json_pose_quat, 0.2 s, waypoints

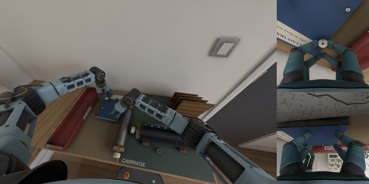R 437 219 45, 6 59 -81, -99 10 0, 60, tips 19 -38 131, 19 38 131, -19 38 131, -19 -38 131. L 544 326 38, 7 5 -100, -52 85 0, 19, tips 18 17 131, 19 -18 131, -19 -7 127, -19 5 127. Base. Camera 130 14 586, 67 11 -74, 16 -99 0
{"right": {"position": [0.437, 0.219, 0.045], "rotation": [0.231, -0.636, 0.706, 0.208], "gripper": 0.060, "thumb": [0.019, -0.038, 0.131], "index": [0.019, 0.038, 0.131], "middle": [-0.019, 0.038, 0.131], "ring": [-0.019, -0.038, 0.131]}, "left": {"position": [0.544, 0.326, 0.038], "rotation": [0.039, -0.273, 0.961, 0.013], "gripper": 0.019, "thumb": [0.018, 0.017, 0.131], "index": [0.019, -0.018, 0.131], "middle": [-0.019, -0.007, 0.127], "ring": [-0.019, 0.005, 0.127]}, "base": [0.000, 0.000, 0.000]}

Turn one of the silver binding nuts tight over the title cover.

{"right": {"position": [0.438, 0.219, 0.037], "rotation": [0.229, -0.635, 0.708, 0.208], "gripper": 0.066, "thumb": [0.019, -0.041, 0.132], "index": [0.019, 0.042, 0.132]}, "left": {"position": [0.546, 0.307, 0.037], "rotation": [0.040, 0.254, 0.966, -0.010], "gripper": 0.004, "thumb": [0.018, 0.004, 0.126], "index": [0.019, 0.003, 0.122], "middle": [-0.019, 0.001, 0.123], "ring": [-0.019, -0.002, 0.123]}}
